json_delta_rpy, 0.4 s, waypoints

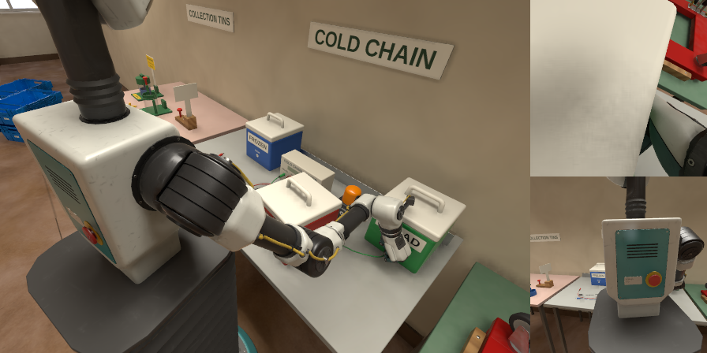R 542 -458 42, 33 26 -91, -25 -91 -34, 2, tips 17 33 107, 19 56 110, 6 44 62, -10 43 56, -22 42 51. Base. Camera -183 -416 771, 67 44 -60, 57 -82 4

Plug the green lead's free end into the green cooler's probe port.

{"arm": {"position": {"x": -10.4, "y": 2.0, "z": 9.6}, "grip": 0.19, "thumb": {"thumb_x": 0.1, "thumb_y": -7.9, "thumb_z": -1.4}, "index": {"index_x": -1.5, "index_y": 12.0, "index_z": -2.3}, "middle": {"middle_x": 0.0, "middle_y": 0.0, "middle_z": 8.0}, "ring": {"ring_x": 0.1, "ring_y": -3.8, "ring_z": 5.8}, "little": {"little_x": 1.0, "little_y": -3.6, "little_z": 4.5}}, "base": {"forward": 0.1, "left": 0.0, "turn_left": 0.0}}
